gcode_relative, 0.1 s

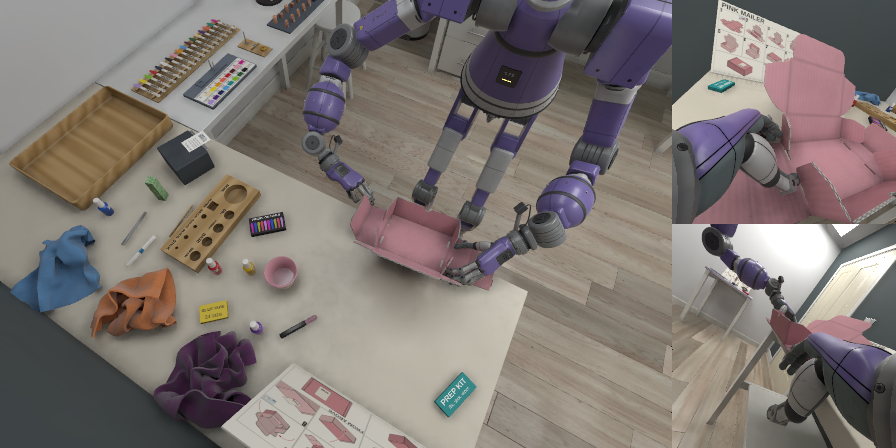R 409 -227 753, 13 48 -87, 23 84 50, 56, tips 15 11 124, 24 82 126, 6 82 125, -10 40 66. L 465 87 806, 3 -77 -64, -100 -2 -2, 67, tips 17 -22 125, 20 -101 120, 4 -105 121, -13 -116 116. Base. Camera 958 24 1700, -41 -26 -88, -51 86 -2

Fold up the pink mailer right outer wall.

T1 G91 G1 X1.4 Y5.2 Z-5.1 A0.2 B-0.1 C0.8 S64.2
T2 G91 G1 X0.0 Y0.0 Z0.0 A0.0 B0.0 C0.0 S61.3
T2 M100 (thumb) -0.5 4.4 0.5
T2 M100 (index) -0.1 2.4 2.3
